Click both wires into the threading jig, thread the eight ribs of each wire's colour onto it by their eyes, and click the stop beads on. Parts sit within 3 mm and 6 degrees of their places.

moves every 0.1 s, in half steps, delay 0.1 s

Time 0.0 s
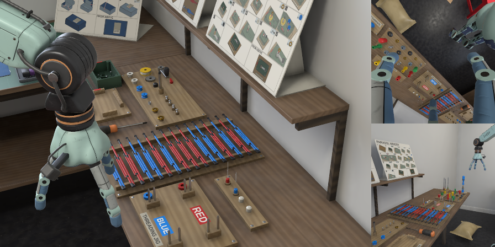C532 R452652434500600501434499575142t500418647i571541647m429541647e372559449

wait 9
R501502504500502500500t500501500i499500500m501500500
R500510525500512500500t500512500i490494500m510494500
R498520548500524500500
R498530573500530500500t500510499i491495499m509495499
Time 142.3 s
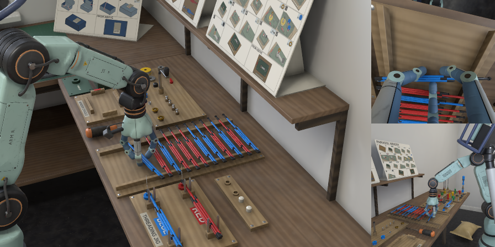C532 R456734576500600500495500600032t500476647i521512647m479512647e403627524

Rt500506500i496498500m505497500
hold
Rt500506500i495498500m505497500
Rt500501500i495497500m501500500
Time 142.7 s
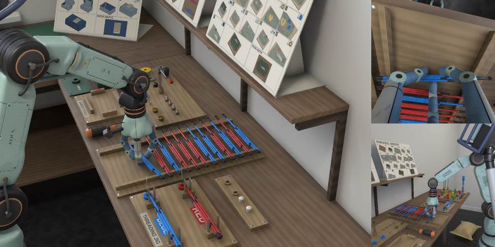C532 R456734576500600500495500600025t500480647i518510647m482510647e403627524

Ri495497500m501500499
Rt500500499i495497500
Ri494497499
Rt500502499i497499499m503499499
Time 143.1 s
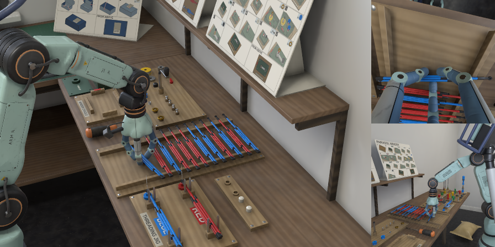C532 R456734576500600500495500600022t500481647i515507647m481511647e403627524

Rt500505498i494498497m507496497
Rt500507498i493497496m510495496
R500498500
R500488500m509495496
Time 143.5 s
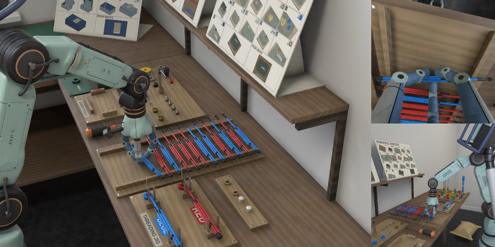C532 R456734576500600500495500600017t500484646i512505646m482510647e403627524

R500474500t500502499i494500498
R500454498
R503436494i495501498
R506426479500502500500
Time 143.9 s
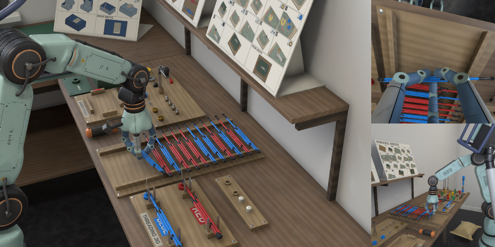C532 R456728576500600500495500600015t500485646i511503645m482510647e401626522

R511424459500506498500
R518448434500508498500
R522476416500508498500
R525492406500506498500
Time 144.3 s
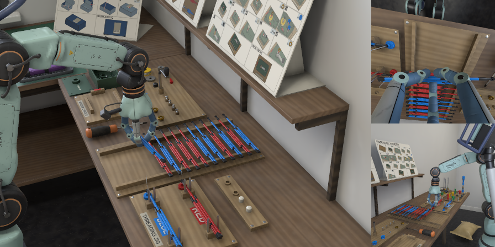C532 R458714567501600501499499600015t500485645i511503645m482510647e394624515

R525498402500506498500i495502499m509494496
R527500402498508498500
R527500404498508498500
R525500406498506498500
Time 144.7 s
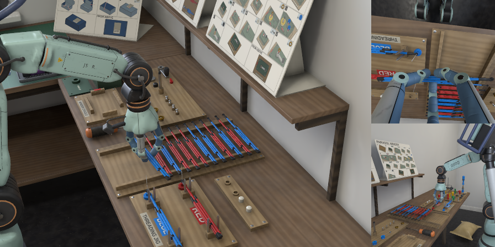C532 R463713549502600502503498600015t500485645i511504645m482510647e387623513

R525502404498506498500
R525506402498508498500
R525512404498508498500
R522516416498508498500
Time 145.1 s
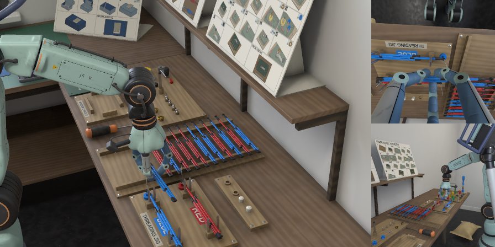C532 R470713526504600503509497600016t500485645i511504646m482510647e386623516

R518518430498506498500
R514516447
R508512467
R504508484i494503498
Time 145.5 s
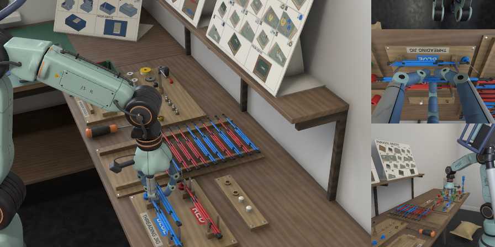C532 R473716512505600503513496599016t500485645i511504646m482510647e390623518

hold
hold
Ri495499498m509495496
hold
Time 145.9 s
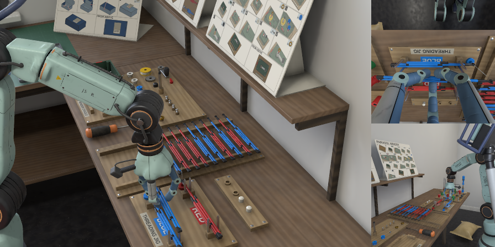C532 R474717509505600502514497599016t500485645i510505645m481510647e391623518

R496500498498502500500
R493500495
R494500495
hold
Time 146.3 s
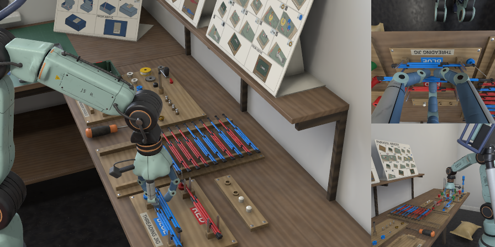C532 R474717509506600501514498599015t500485645i510504645m481510647e390623518

hold
hold
R502500500498498498500
R504504502
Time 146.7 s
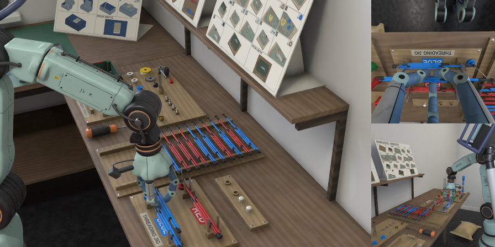C532 R473717508506600501514498599015t500485645i510504645m481510647e390623518

R502506502498500500500
R502506500
R500506500
R500508500
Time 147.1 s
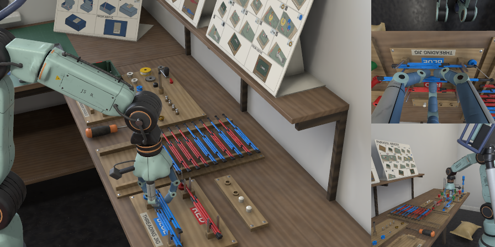C532 R474719508506600500514499599015t500485645i510504645m481510647e390623518

R500510500
R500512500
hold
hold
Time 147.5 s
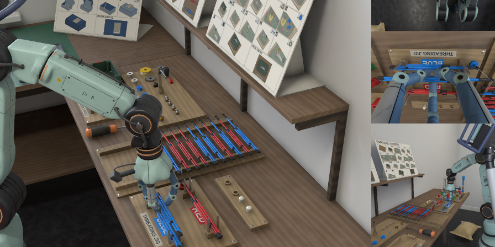C532 R474721508506600500514499599015t500485645i510504645m481510647e391624517

hold
R500502500500502500500
R500506498
R500512498
R498518500
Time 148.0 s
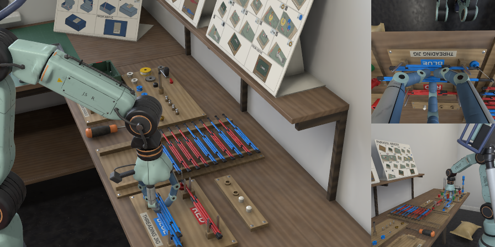C532 R474721508506600500515499599015t500485645i510504645m481510647e392624517

R498526500
R500530500
R500528500
R500522500
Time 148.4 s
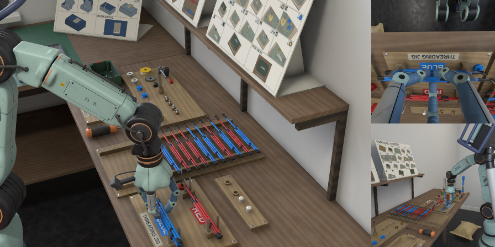C532 R474727508506600500515499599015t500485645i510504645m481510647e394624517

R500516500
R500510500
hold
hold
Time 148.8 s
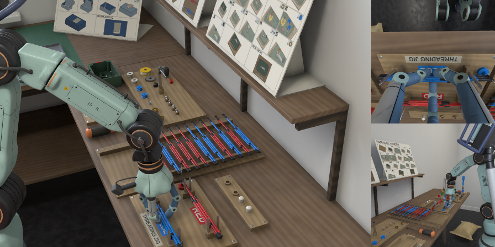C532 R474730508506600500515499599015t500485645i510504645m481510647e396624517

hold
Rt500501499i497500499m505497498
Rt500501500i499500500m501500500
Rt500498500i502501500m498501500
Rt500496500i504503500m497502500
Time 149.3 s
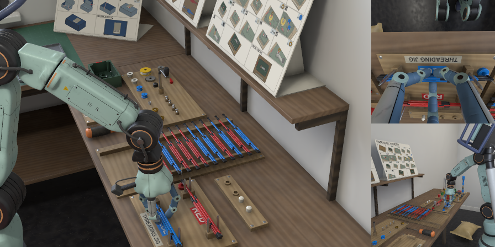C532 R474730508506600500515499599016t500485645i511503645m481510647e396624517

Rt500492500i509507500m495503499
Rt500493501i509507501m497503499
Ri506505501m501500499
Ri503503501
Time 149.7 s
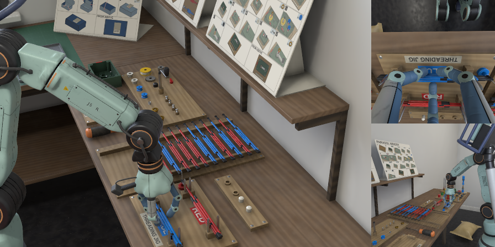C532 R474730508506600500515499599027t500479646i516507645m477512647e396624517

hold
hold
R500488500
R500466500
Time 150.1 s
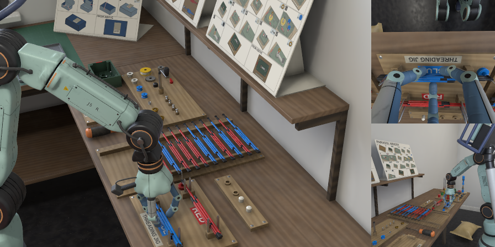C532 R474730508506600500515499599032t500477646i520511646m479512646e396624517

R499440506
R498420516
R497428542
R495460576500500502500
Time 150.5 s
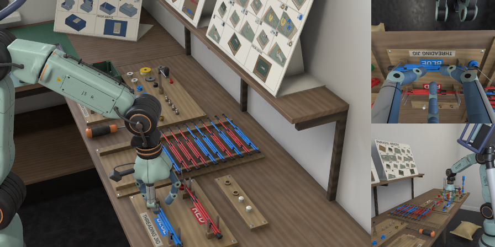C532 R474718510506600500515499599032t500477646i521511646m479512646e390623518

R495486600502498504500
R494498608
R494502608502500502500
R492502608502500502500
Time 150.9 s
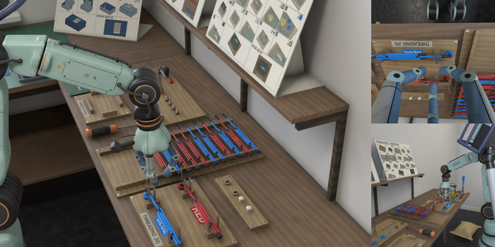C532 R472713529505600499514500599032t500477646i521511646m479512646e388623516

R492502608502498504500
R494502610
R494504610504500502500
R492506608504500502500
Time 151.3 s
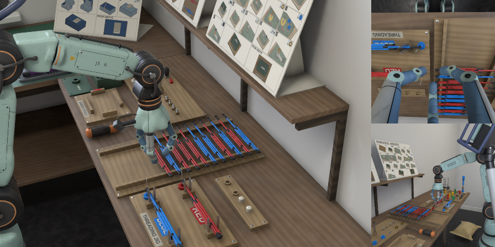C532 R470713552503600499513501599032t500477646i521511646m479512646e395624516

R493516600502498504500
R494530590502498504500
R496534570
R496528550
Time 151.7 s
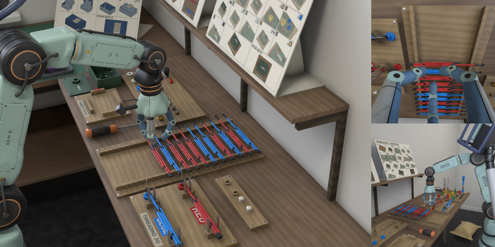C532 R469716574500600499513501599032t500477646i521511646m479512646e404627523

R497520530
R499510512
hold
hold
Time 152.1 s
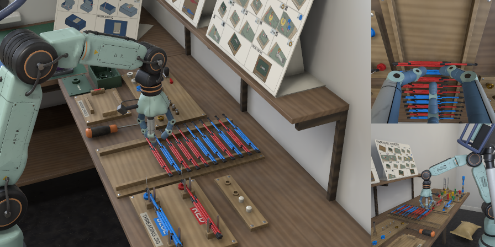C532 R468720581500600499513501599032t500477646i521511646m479512646e407629527

hold
R488514519500500502500
R476528537500500504500
R468536551500500504500
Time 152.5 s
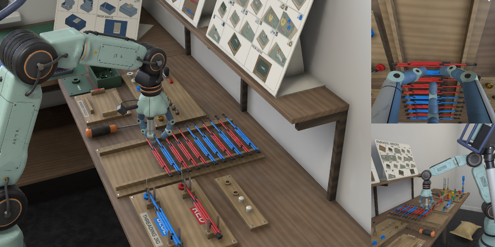C532 R468720581500600500513500599032t500477646i521511646m479512646e407630527

R466538554500502504500
R471532545497502506500
R480524532
R490520515
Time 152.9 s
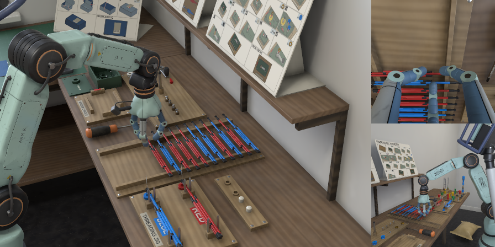C532 R460729593496600498514503599032t500477646i521511646m479512646e411632534

R492518501502498502500
R470512484502488502500
R453504473500476500500
R475498475500476500500
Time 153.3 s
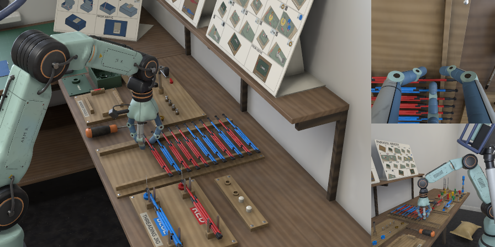C532 R456733594495600498510503599032t500477646i521511646m479512646e410632534

R510500483500480500500
R529506477502488496500
R530510465505496491500
R532508449
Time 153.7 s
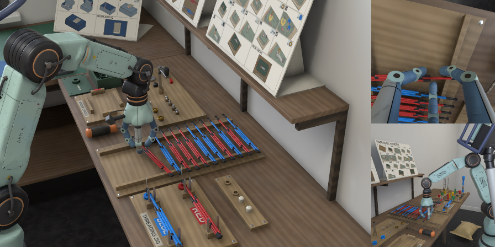C532 R456733589497600498495502600032t500477646i521511646m479512646e408631531

R534504448
R524502466
hold
R500500498
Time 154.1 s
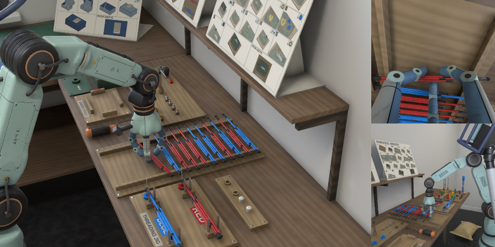C532 R462734580500600500495500600032t500477646i521511646m479512646e407629527

hold
Rt500504500i496498500m504498500
hold
Rt500505500i496498500
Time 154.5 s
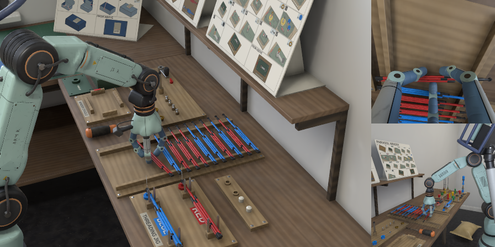C532 R462734579500600500495500600030t500477646i520511646m480512646e407629527

Rt500505500i496498500m504498500
Rt500505500i496498500m499500500
Rt500500499i496498500
Rt500499500i495498500
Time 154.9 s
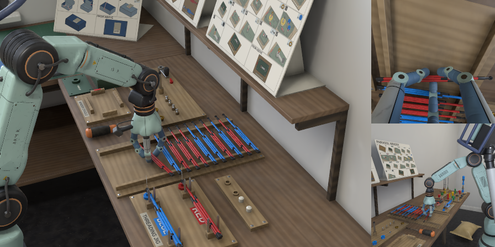C532 R462734579500600500495500600022t500483647i516509647m482511647e407629527

Ri495498500m501500500
Ri495497500m501500500
Rt500501500i498499499
Rt500504498i495497496m506497497
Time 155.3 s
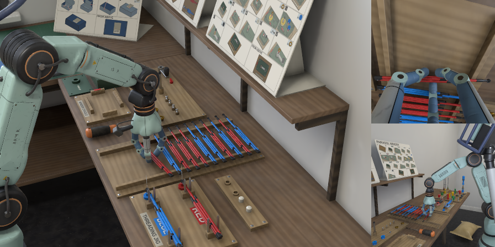C532 R462734579500600500495500600020t500482647i511506647m480511647e407629527

Rt500506497i493497495m509495496
R500498500t500505498
R500488500i494499498
R500474500
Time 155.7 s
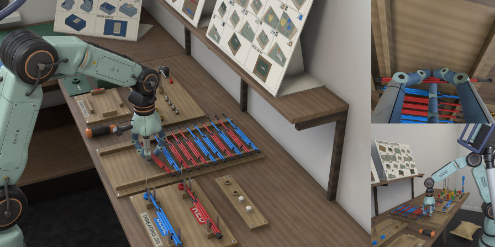C532 R462734579500600500495500600015t500486645i510503645m481511646e407629527

R500452498
R503434494
R512426481500504500500
R522426464500506498500
